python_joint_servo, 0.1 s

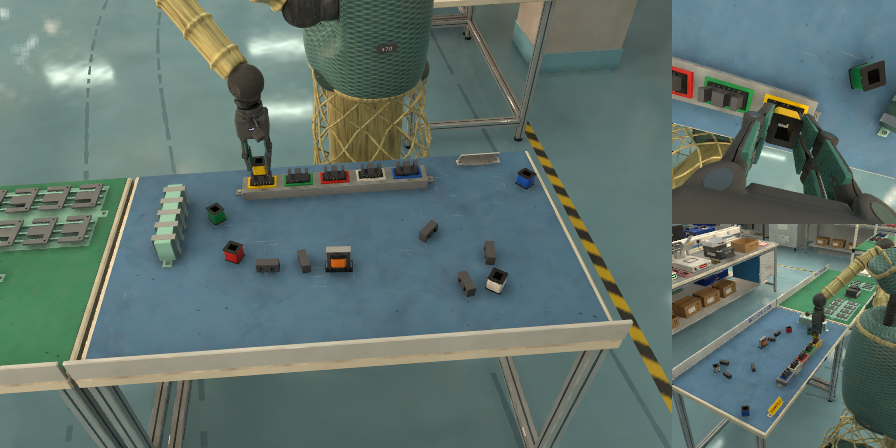R joints 165 55 -5 136 -79 -51 51, 475 -405 112, 0 0 -100, -9 -100 0, 36. Torso joints 614. Base. Camera 1687 -350 1027, -71 8 -70, 15 99 -4
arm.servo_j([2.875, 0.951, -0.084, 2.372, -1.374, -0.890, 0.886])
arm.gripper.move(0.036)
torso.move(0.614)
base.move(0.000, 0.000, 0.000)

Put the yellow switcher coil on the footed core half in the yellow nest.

arm.servo_j([2.858, 0.950, -0.083, 2.372, -1.389, -0.877, 0.896])
arm.gripper.move(0.032)
